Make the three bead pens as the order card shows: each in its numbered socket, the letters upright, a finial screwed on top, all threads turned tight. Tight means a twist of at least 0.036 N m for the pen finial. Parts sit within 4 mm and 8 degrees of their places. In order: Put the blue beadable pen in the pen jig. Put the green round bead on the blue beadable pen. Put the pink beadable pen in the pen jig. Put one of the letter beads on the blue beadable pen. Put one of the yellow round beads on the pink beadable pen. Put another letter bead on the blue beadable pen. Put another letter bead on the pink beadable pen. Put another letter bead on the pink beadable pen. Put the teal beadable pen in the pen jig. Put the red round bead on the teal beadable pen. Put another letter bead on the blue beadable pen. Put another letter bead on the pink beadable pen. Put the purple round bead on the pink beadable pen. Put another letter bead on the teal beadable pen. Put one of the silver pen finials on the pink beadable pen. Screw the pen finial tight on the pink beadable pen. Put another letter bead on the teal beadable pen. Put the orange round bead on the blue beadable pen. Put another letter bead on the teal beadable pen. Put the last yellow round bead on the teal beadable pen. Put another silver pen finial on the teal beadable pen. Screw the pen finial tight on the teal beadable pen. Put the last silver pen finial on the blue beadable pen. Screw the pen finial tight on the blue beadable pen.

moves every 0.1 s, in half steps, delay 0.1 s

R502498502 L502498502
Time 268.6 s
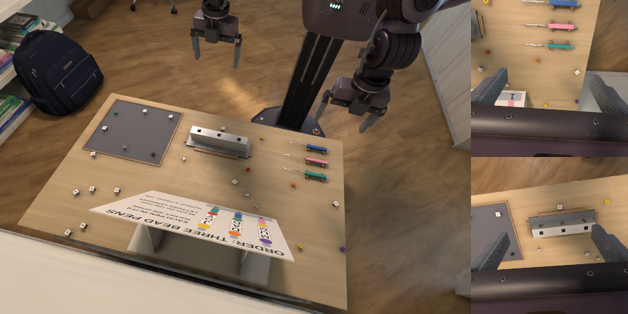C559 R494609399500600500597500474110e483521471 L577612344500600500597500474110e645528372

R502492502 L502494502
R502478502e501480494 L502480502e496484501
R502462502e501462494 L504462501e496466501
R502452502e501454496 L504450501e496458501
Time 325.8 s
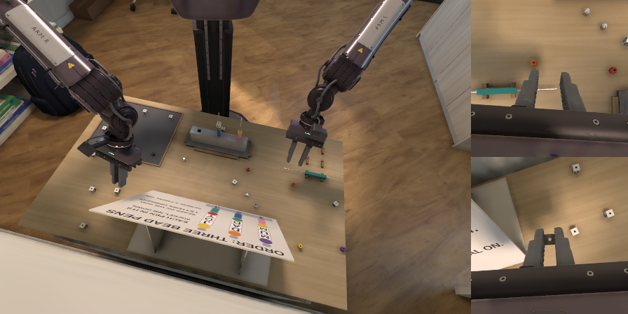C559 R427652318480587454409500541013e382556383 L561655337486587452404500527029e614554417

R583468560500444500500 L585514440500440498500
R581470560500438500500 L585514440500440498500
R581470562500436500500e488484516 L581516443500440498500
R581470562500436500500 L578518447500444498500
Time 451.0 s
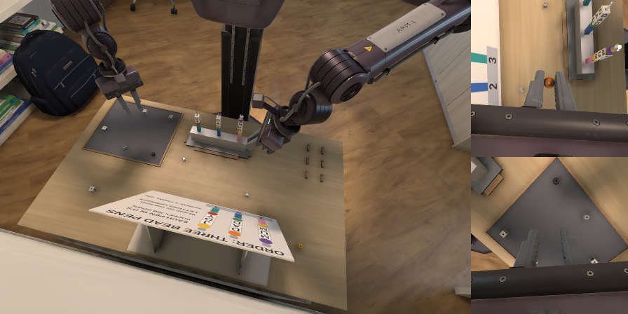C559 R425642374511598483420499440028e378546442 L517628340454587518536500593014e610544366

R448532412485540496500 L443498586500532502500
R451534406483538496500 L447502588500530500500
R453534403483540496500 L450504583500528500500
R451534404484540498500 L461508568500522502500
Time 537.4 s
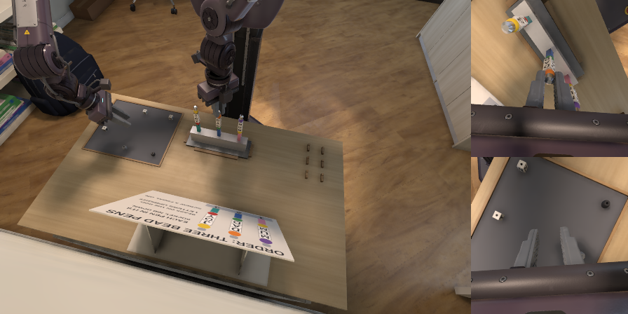C559 R416659378548587515530500405028e380556431 L496635371500600500585500553012e541504366

L502498502500596500500
L502498502500560500500
L502498502500520500500
hold
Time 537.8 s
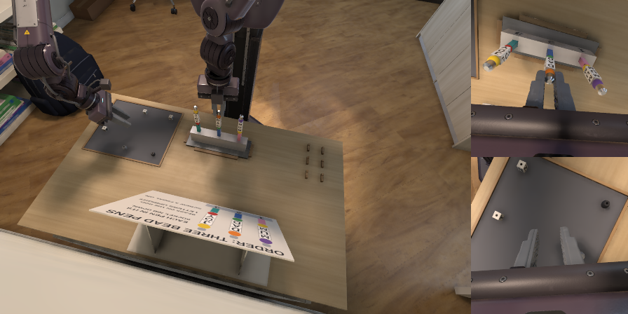C559 R416659379548587515530500405028e380556431 L496635371500600500600500492012e540503368

hold
hold
L502498502500492500500
L502500502500486500517
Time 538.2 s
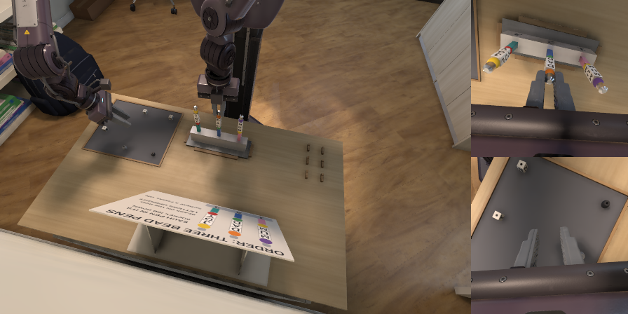C559 R416659378548587515530500404028e380556431 L496635371500600500600500491011e540503368

L502500502
hold
hold
hold
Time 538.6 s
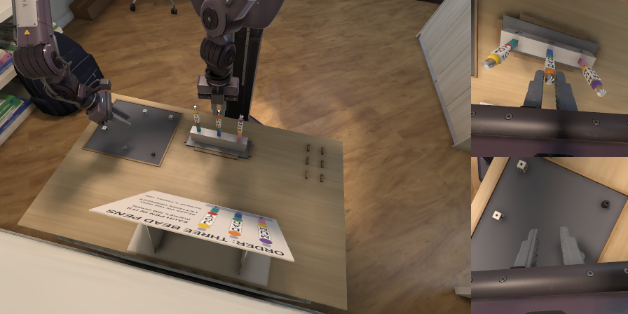C559 R416659378548587515530500405028e380556431 L496635371500600500600500497022e540503368

hold
hold
hold
L502488502498498500500
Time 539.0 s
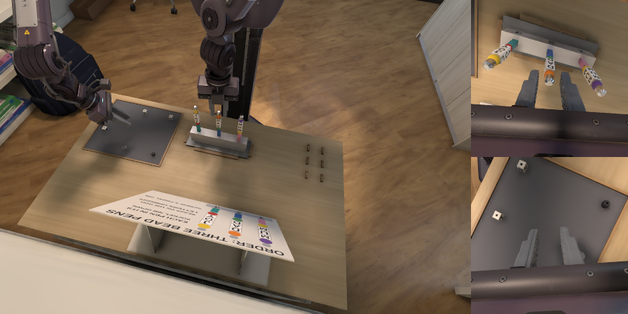C559 R416659379548587515530500405028e380556431 L496635371500600500600500497028e540503368

L506476501498496500500
L514458500500486500500
L524442497500476500500
L541434493500462500500
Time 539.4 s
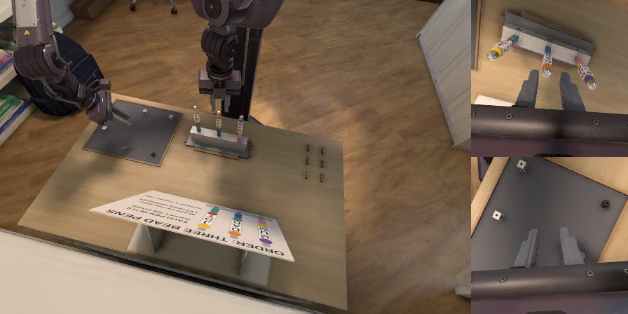C559 R416659379548587515530500405028e380556431 L498628370500600499600500505028e544500369

L557436488500450500500
L571452485500444500500e606496496
L581468483500442500500e622528478
L581486483502446500500e616542477
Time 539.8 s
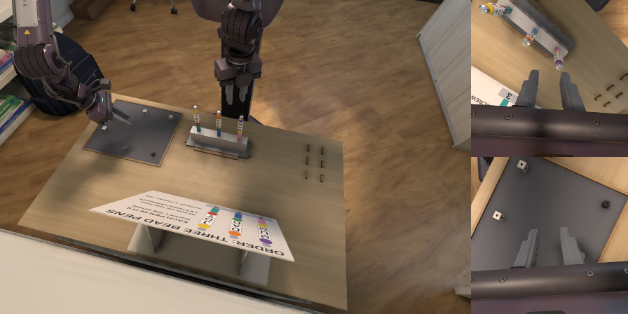C559 R416659379548587515530500404028e380556431 L511616367499600499591501542028e564494372

L573496486500454500500e595546483
L553500491500468498500e565536489
L532500496500482498500e536524495
L516500498500492498500e514512496
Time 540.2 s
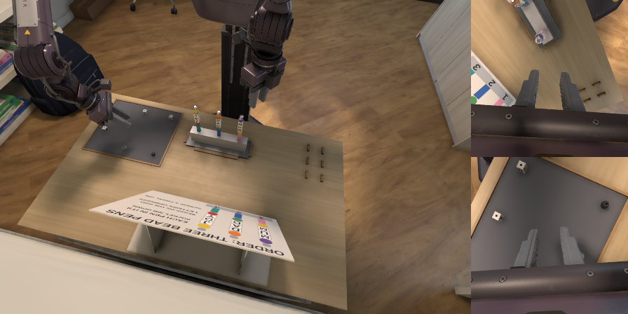C559 R416658378548587515530500405028e380556431 L524615364499600500574501567028e586503369

hold
hold
hold
hold
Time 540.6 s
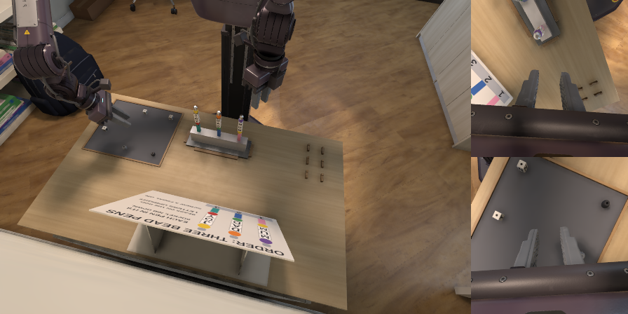C559 R416659379548587515530500405028e380556431 L525615364500600500573500569028e588504368

hold
hold
hold
hold
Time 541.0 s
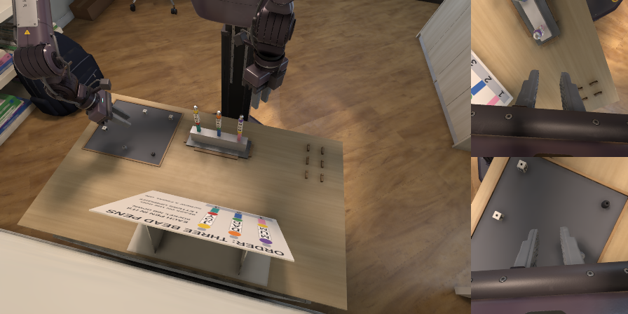C559 R416659379548587515530500405028e380556431 L525615364500600500573500569028e588504368

hold
hold
hold
hold
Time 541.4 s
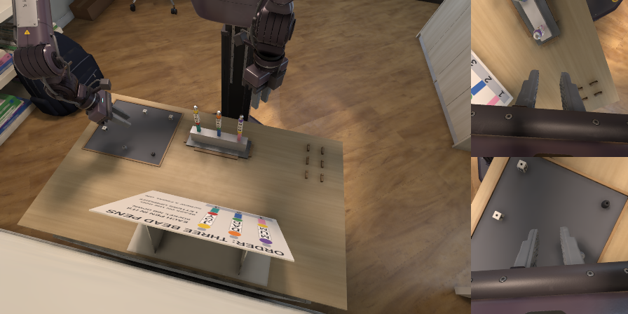C559 R416659379548587515530500405028e380556431 L525615364500600500573500569028e588504368

done
